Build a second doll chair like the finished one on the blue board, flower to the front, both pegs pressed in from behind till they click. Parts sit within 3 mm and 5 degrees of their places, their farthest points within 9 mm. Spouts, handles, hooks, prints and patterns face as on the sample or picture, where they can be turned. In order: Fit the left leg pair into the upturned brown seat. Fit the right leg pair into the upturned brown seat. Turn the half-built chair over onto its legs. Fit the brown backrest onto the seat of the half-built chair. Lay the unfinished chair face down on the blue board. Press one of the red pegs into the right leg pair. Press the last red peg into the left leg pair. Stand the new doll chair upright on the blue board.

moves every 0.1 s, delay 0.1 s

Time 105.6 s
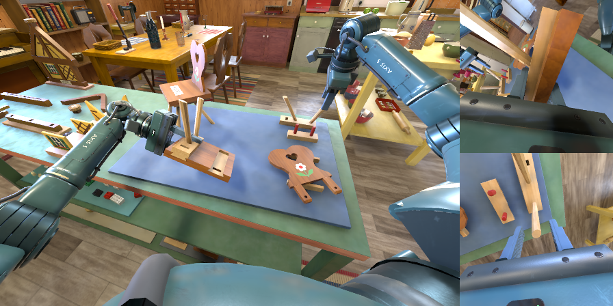C544 R580577387509596526531472591047e603552309 L477584338592532476461586467029e415576278 E480543

R502527506
R502523506
R502517505
R501509502
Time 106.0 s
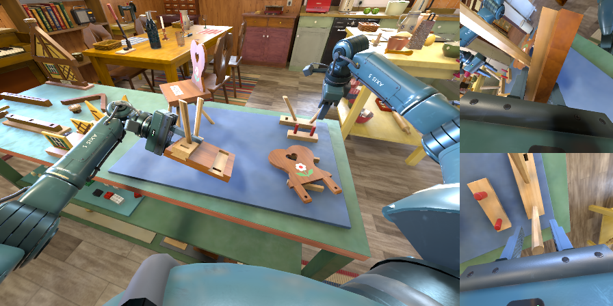C544 R581588390509596526532473591047e603555308 L477584338592532476461586467029e415576278 E480543

R500503500
hold
hold
R500500500500500500460
R500500500500500500460
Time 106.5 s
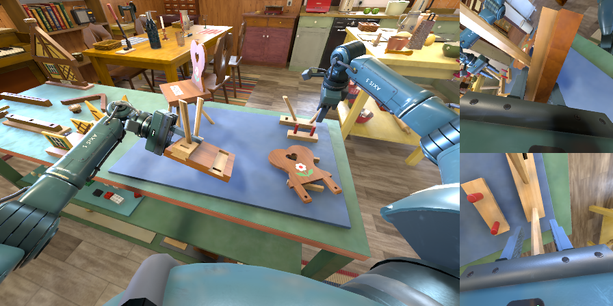C544 R581590390509596526532472591047e603556308 L477584338592532476461586467029e415576278 E480543

R500500500500500500460
R500500500500500500462
hold
hold
